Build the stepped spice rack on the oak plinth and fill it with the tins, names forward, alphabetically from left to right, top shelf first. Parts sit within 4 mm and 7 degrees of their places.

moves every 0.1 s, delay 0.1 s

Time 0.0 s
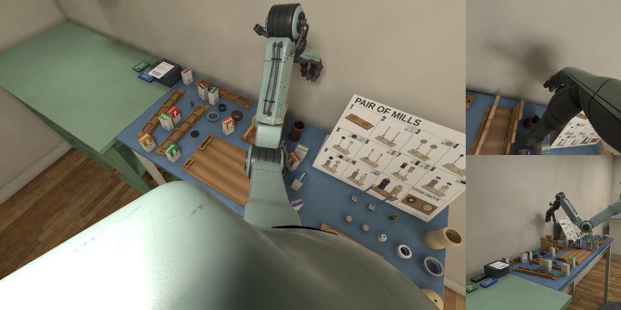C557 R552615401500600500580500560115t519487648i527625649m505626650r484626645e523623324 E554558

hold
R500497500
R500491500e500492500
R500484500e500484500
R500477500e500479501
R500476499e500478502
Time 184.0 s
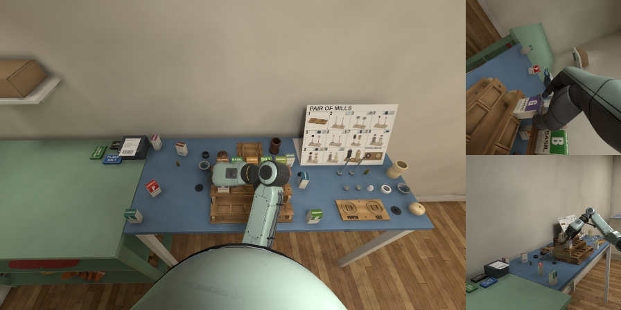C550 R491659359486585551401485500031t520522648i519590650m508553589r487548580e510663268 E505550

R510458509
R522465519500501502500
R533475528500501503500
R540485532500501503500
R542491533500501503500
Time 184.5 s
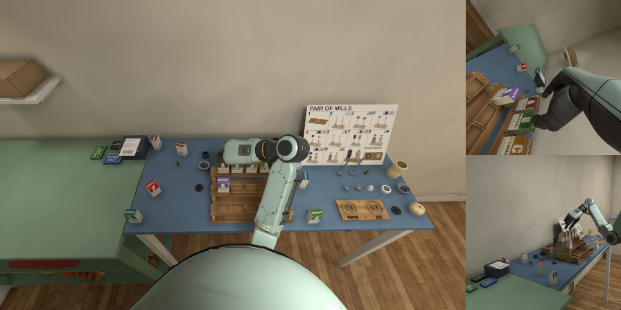C550 R505643370483585551402480501031t520522648i519590650m508553590r487549580e520655287 E505550

R542497532
R541502532500501501500
R541506532
R542510531
R541514530
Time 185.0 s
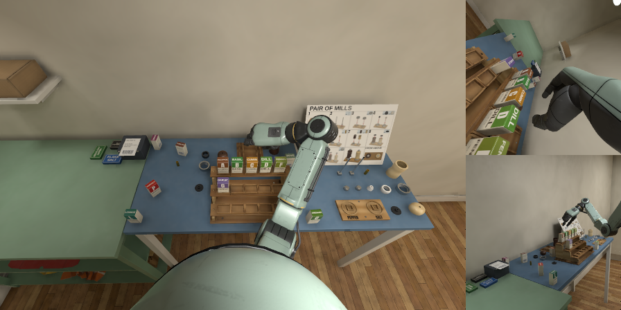C550 R528644388481584550403477501031t520522648i519590650m508553590r487549580e533644300 E505550

R540518529501502498500
R539523527
R536528525500501497500
R530536522500501497500
R523543516
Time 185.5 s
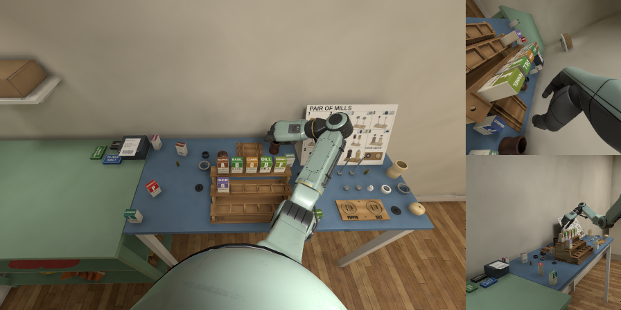C550 R548658403483585550402479503031t520522648i519590650m508553590r487549580e543633308 E505550

R512548508501501498500
R503550502
R499542500500501498500
R499529500
R500515500
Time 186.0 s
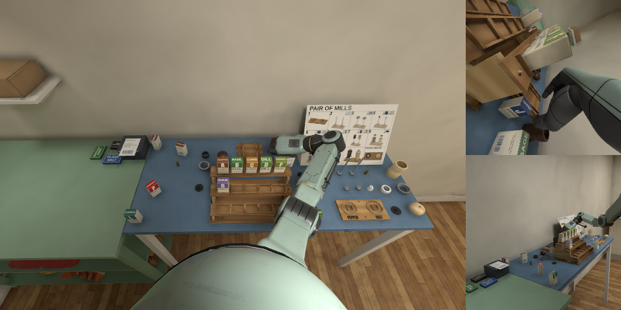C550 R552679406485585550402481503031t520522648i519590650m508553590r487549580e544633308 E505550

R500505499
hold
hold
R499500500
hold
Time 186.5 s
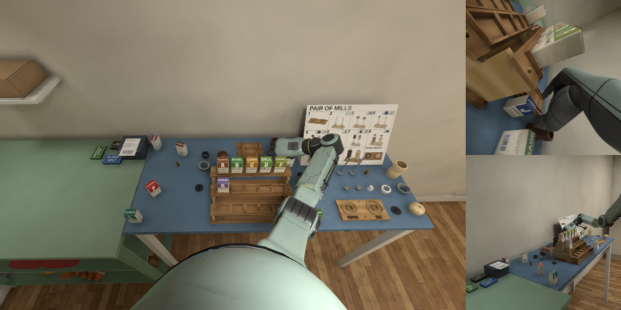C550 R552682405486585551402481504031t520522648i519590650m508553590r487549580e544633308 E505550

R500501500t500501500i500499500
R499508500t500505500i500495500
R499515500t500508500i501492500
R499518500t500511500i501490500
R500517500t500502500i500497500
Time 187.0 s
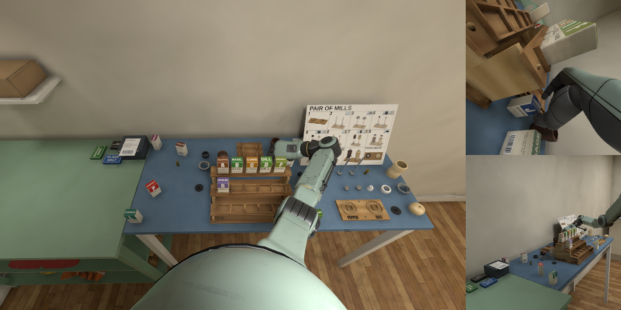C550 R551687405485585550402481504020t520529649i520583650m508553590r487549580e544633308 E505550

R500512500t501512497i502487497m500500497r500500498
R500506500t502525492i504475492m500499496r500500496
Rt503533489i505468488
Rm500500496r500500496
Rt504531489m500500496r500500497
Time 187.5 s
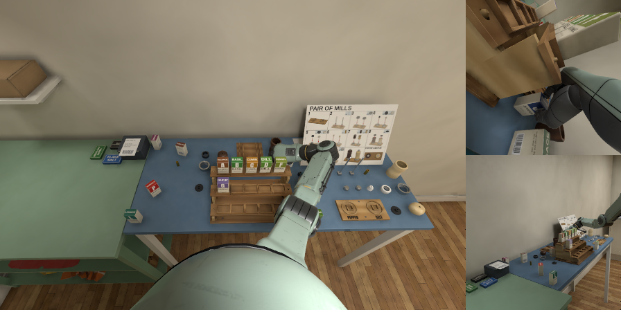C550 R551691406486585551402481504011t519534648i521577649m508552586r487549576e544632309 E505550

Rm500500496r500500497
Rt504529490i505472490m500500496r500501497
Rt504527491i505474491m500500496r500501497
R500500500t503524492i504476492m500500496r500501497
R500497500t503522494i503478493m500500497r500501497
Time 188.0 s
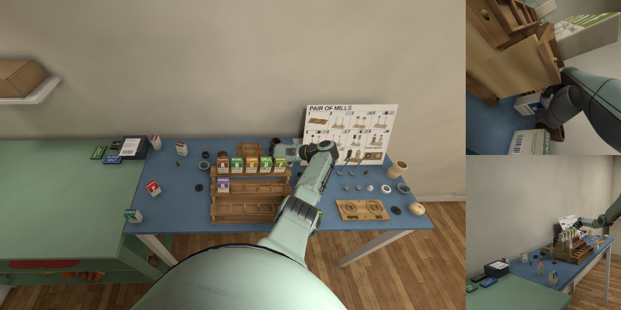C550 R551691406486585551402481504011t519535648i522578649m509552579r487550571e544632309 E505550

R500485500t502519495i502480494m500501498
R500471500t502518495i503482495m500501498r500501498
R500459499t502517495i503484495m500501499r500501498
R499452499500500501500t502516496i502486496
R496452500500503501500t502515496
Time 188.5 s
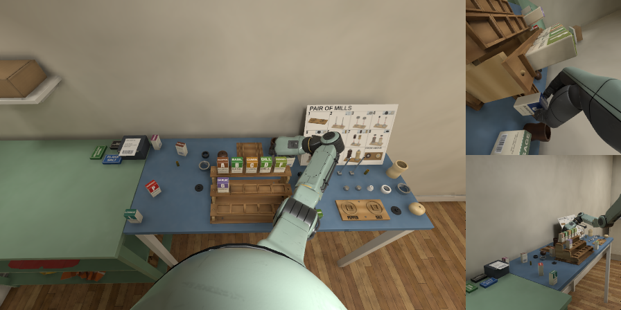C550 R551676405486585551402481504013t520534648i521577649m509554576r487551567e544634308 E505550

R493458499500506500500i502486496
R488466497500510500500
R485472497500514500500
R482473495500516500500
R480472493500517500500
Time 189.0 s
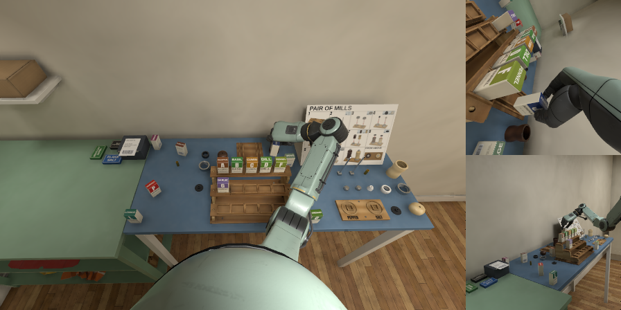C550 R545654404498585552405482525013t520534648i521577649m509554576r487551567e537641302 E505550

R477471491500517500500
R475470489500517500500
R474470488500518500500
R473472486500518500500
R473474483500517500500
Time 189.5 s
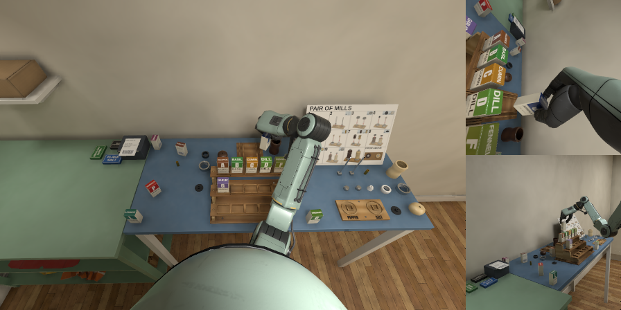C550 R532638397516585550419482556013t520534648i521577649m509554576r487551567e525649296 E505550

R473476481500517500500
R474479480500518500500
R475482478500518500500
R476486476499517500500
R477490475499517500500
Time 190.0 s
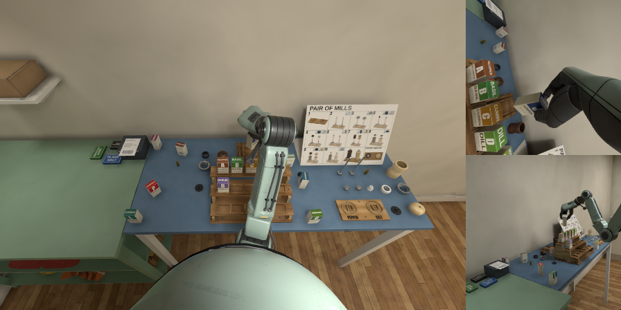C550 R520628386530585543440482578013t520534648i521577649m509554576r487551567e515653294 E505550

R480495475500518500500
R482500474500518500500
R484506474500518500500
R486510475500517499500
R488516476499517499500
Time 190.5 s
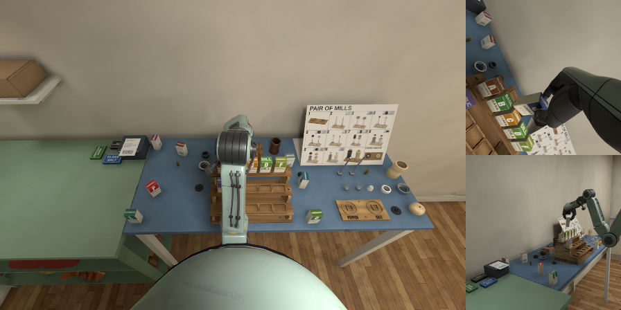C550 R510628369543585529473481594013t520534648i521577649m509554576r487551567e500658284 E505550

R491522477500518500500
R493531481500515500500
R496542486500511500500
R498549491500507499500
R499551496
